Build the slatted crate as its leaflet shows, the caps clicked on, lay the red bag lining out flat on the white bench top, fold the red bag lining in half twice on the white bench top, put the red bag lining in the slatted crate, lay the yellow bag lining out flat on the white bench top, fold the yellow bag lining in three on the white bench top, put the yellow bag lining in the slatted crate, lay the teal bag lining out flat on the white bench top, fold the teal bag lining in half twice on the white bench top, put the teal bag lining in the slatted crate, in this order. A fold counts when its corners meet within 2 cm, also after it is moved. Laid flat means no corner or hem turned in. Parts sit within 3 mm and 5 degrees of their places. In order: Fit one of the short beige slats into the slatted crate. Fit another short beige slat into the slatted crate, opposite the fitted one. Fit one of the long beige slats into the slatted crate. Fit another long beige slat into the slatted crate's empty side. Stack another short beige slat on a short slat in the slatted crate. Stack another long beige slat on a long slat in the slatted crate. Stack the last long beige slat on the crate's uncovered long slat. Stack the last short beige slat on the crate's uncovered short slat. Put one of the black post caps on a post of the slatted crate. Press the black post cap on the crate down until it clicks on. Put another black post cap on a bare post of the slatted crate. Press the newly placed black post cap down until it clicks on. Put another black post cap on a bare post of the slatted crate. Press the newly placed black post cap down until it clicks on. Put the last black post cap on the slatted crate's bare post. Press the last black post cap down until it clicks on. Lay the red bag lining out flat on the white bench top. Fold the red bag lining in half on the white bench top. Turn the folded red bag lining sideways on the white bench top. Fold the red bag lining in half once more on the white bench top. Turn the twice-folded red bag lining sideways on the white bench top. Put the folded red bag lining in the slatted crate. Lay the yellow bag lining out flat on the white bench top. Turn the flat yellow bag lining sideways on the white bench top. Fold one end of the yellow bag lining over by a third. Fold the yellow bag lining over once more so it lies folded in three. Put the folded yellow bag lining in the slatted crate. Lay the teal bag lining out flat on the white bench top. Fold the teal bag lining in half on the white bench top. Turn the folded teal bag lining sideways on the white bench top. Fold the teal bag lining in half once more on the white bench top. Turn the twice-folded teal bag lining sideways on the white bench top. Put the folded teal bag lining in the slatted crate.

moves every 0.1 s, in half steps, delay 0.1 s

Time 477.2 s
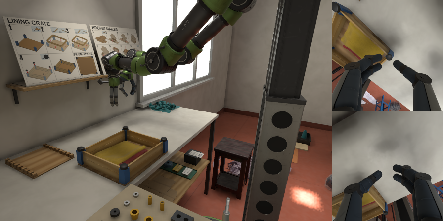C517 R442577586510599508579488561024t500479646i512520647m488520647e527513551 L431577533502599488488512598024t500521645i512480647m488480646e496513462

hold
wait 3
R504496495
L502498494
R502496494
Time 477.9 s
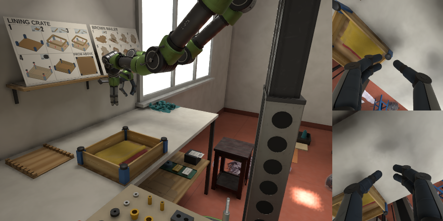C517 R442577586510599508579488561024t500479646i512520647m488520647e527513550 L431577533502599488487512598024t500521645i512480647m488480646e496513462

hold
hold
hold
hold
R503498497 B500499499
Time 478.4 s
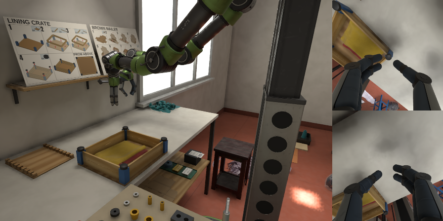C517 R442577585510599508579488561024t500479646i512520647m488520647e527513550 L431577533502599488487512598024t500521645i512480647m488480646e496513462

B500497498
B500494497
B501492497
B501491496
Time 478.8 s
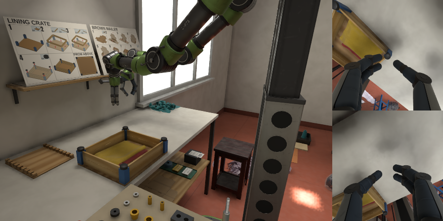C517 R444576588510599508579488560024t500479646i512520647m488520647e529513553 L432577535502599488488512599024t500521645i512480647m488480646e497513465

L503498499 B501491495
B500491494
B500491495
B501492496
